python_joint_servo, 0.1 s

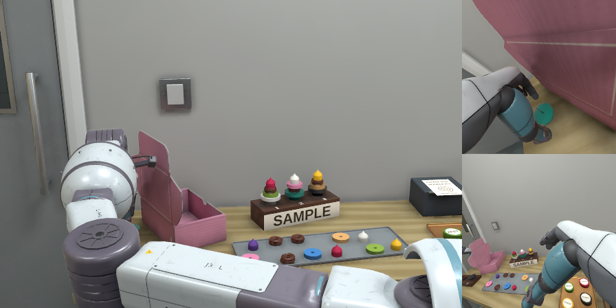R joints 93 33 -17 130 67 -81 69, 634 -31 310, 7 78 -62, 94 15 29, 119, tips 21 -14 152, 30 130 154, 6 130 155. L joints 126 77 -81 66 87 -61 -2, 784 785 63, 0 1 -100, -99 -16 0, 49, tips 21 -10 154, 22 -105 155, 9 -54 92. Torso joints 276. Base. Camera -534 402 660, 95 9 -31, 8 -100 -2
right.servo_j([1.618, 0.578, -0.302, 2.276, 1.170, -1.420, 1.199])
right.gripper.move(0.119)
right.move_thumb(0.021, -0.014, 0.152)
right.move_index(0.030, 0.130, 0.154)
right.move_middle(0.006, 0.130, 0.155)
left.servo_j([2.196, 1.340, -1.411, 1.154, 1.526, -1.064, -0.039])
left.gripper.move(0.049)
left.move_thumb(0.021, -0.010, 0.154)
left.move_index(0.022, -0.105, 0.155)
left.move_middle(0.009, -0.054, 0.092)
torso.move(0.276)
base.move(0.000, 0.000, 0.000)

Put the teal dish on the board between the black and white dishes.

left.servo_j([2.169, 1.346, -1.412, 1.163, 1.531, -1.036, -0.036])
left.move_middle(0.009, -0.055, 0.092)
